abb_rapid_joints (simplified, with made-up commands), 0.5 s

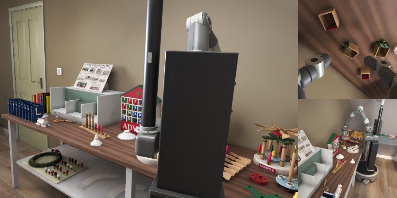R joints -15 29 -38 118 -117 -47 6, 566 -99 188, 22 16 -96, -61 80 -1, 60, tips 0 -43 176, 30 125 157, 0 41 178, -30 123 158. Torso joints 795. Base. Camera -684 -17 517, 95 27 -16, 28 -96 5
MoveAbsJ [-14.5,29.0,-38.1,117.8,-117.1,-47.1,6.3], v10, fine, tool0;
g_MoveTo 59.9;
Set_thumb [0.0,-42.6,175.6];
Set_index [30.3,124.6,156.8];
Set_middle [0.0,40.6,178.1];
Set_ring [-30.3,123.2,158.4];
Set_torso [795.0];
Set_base [0.0,0.0,0.0];

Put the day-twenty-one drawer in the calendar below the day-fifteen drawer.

MoveAbsJ [-2.9,34.0,-29.3,111.5,-109.8,-55.1,-17.5], v100, fine, tool0;
g_MoveTo 60.4;
Set_thumb [0.0,-42.7,175.7];
Set_index [30.3,125.2,157.3];
Set_middle [0.0,41.0,178.1];
Set_ring [-30.3,125.8,155.8];
